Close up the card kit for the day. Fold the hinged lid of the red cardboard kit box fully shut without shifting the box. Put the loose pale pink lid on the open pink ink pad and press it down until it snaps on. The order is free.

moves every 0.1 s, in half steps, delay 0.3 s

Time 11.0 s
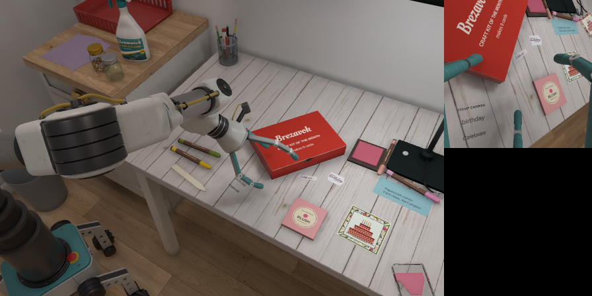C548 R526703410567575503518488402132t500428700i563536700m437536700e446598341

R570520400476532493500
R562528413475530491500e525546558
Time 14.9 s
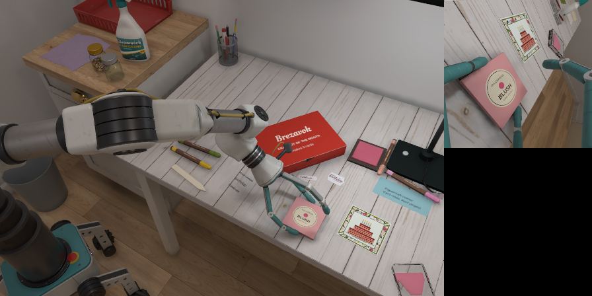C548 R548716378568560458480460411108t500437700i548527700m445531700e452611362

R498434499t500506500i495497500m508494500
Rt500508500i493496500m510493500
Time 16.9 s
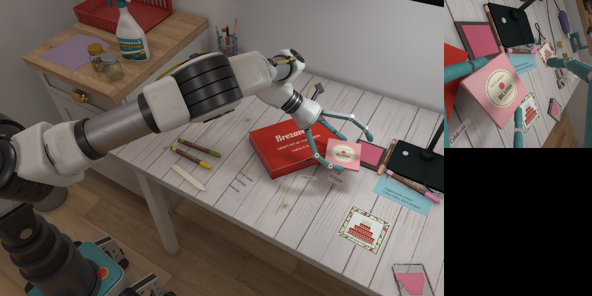C548 R580697421577560479506460409112t500437699i552530699m445532699e492600371

B514447552
B512453545
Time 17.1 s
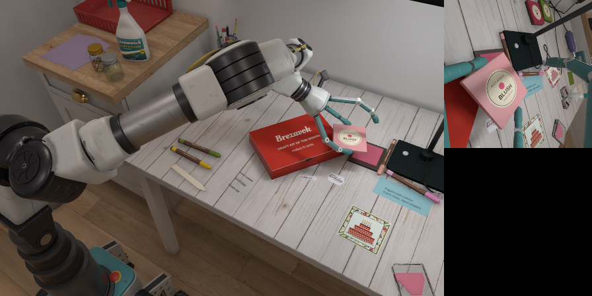C548 R588697437578560486514460410112t500437699i552530699m445532699e505600378

B510461538
B508469530
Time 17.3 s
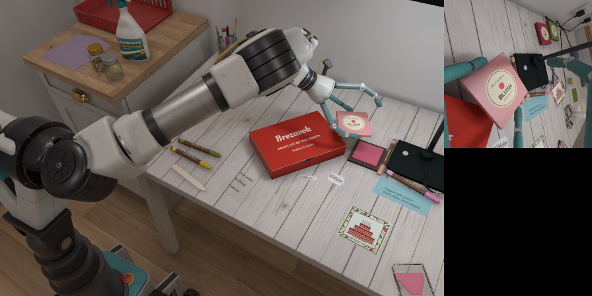C548 R594697452579560493522460411112t500437699i552530699m445532699e516600386

B505478521
B503488512
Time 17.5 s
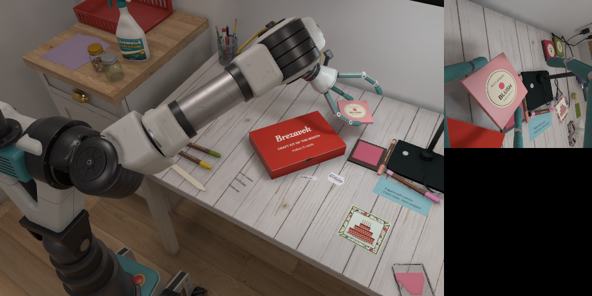C548 R597697464580560498528460413112t500437699i552530699m445532699e524599394

hold
hold
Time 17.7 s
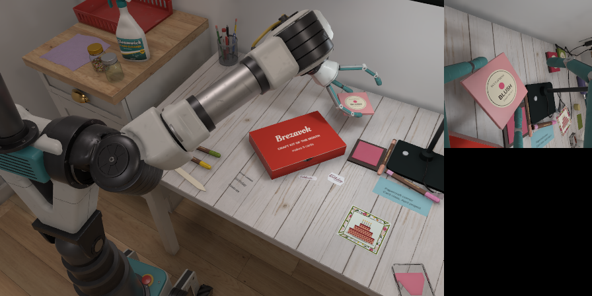C548 R600697473580560502532460414112t500437699i552530699m445532699e529599399

hold
hold
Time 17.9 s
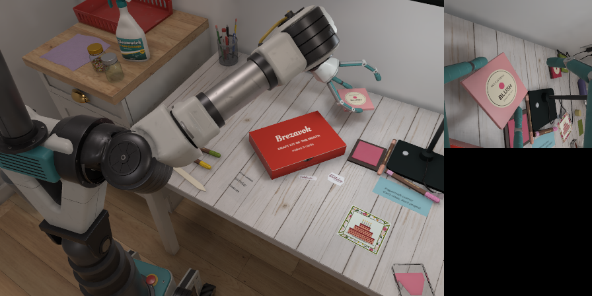C548 R600697477580560504534460415112t500437699i552530699m445532699e531599401

hold
R505502480500506500500 B500500500
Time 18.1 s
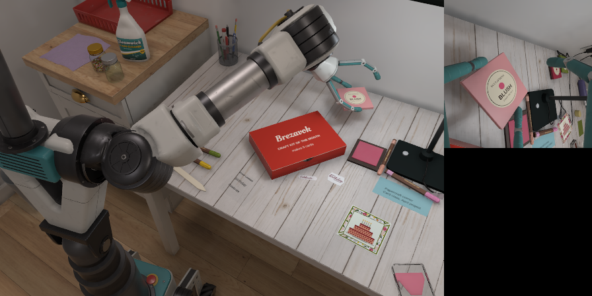C548 R599696477580560504534460415112t500437699i552530699m445532699e531599402

R506504460500516500500
R509508434500526500500
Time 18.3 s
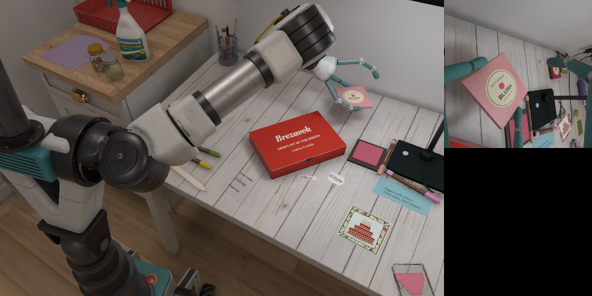C548 R599696477580560504534460415112t500437699i552530699m445532699e531599402

R510514416500534500500
R511518403500540500500
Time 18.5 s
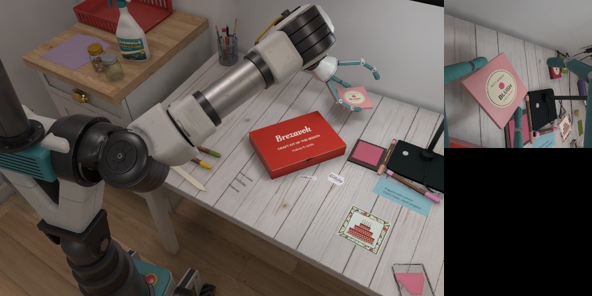C548 R600696476580560503534460415112t500437699i552530699m445532699e532599401

R512522397500544500500
R511522394500546500500
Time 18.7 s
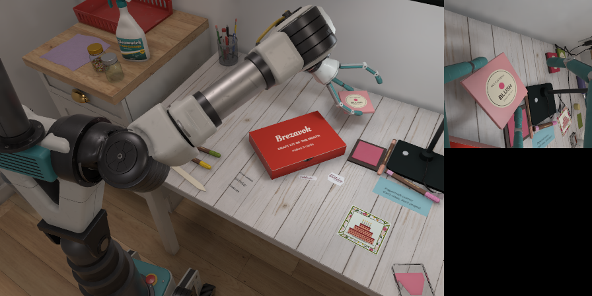C548 R600697471580560498528460413112t500437699i552530699m445532699e532600401

R511524394500544500500e519530483
R508524399498542499500e519536486
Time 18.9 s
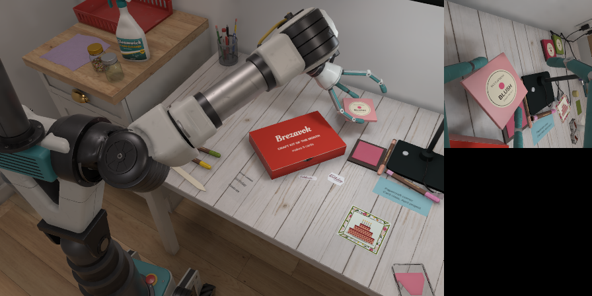C548 R602699463579560489518460410112t500437699i552530699m445532699e533600399

R508522408498538499500e519536487
R504516427498532499500e511526492
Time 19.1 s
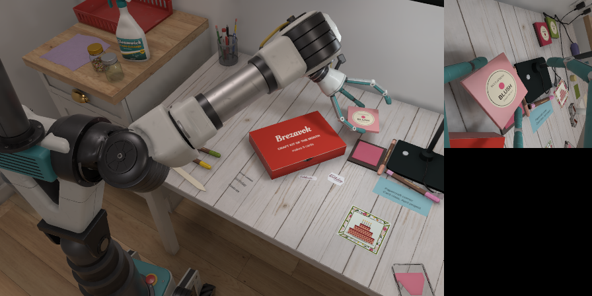C548 R603701454577560479506460408112t500437699i552530699m445532699e534602398

R503510446500524500500
R500506468500514500500
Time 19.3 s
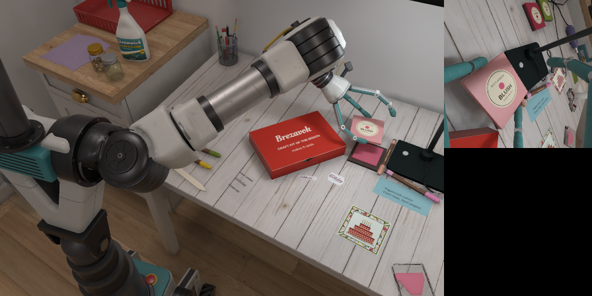C548 R604704444574560470495460408112t500437699i552530699m445532699e536604396

hold
hold
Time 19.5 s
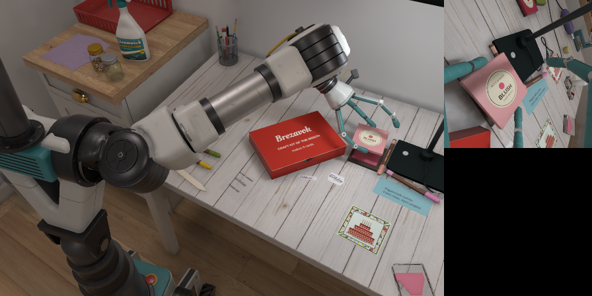C548 R604706437570560462486460410112t500437699i552530699m445532699e537606395

hold
hold
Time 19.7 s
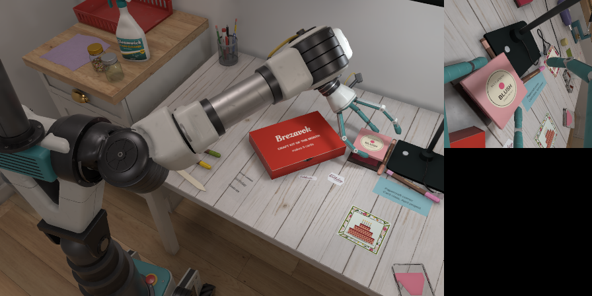C548 R605707433568560458481460410112t500437699i552530699m445532699e537606395

R495512502
R491528504
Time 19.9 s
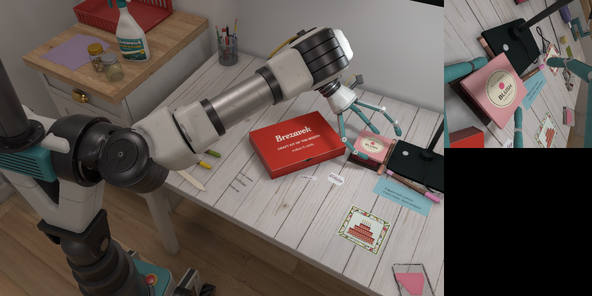C548 R605707433568560458480460411112t500437699i552530699m445532699e537607395

R491538504
R493538501
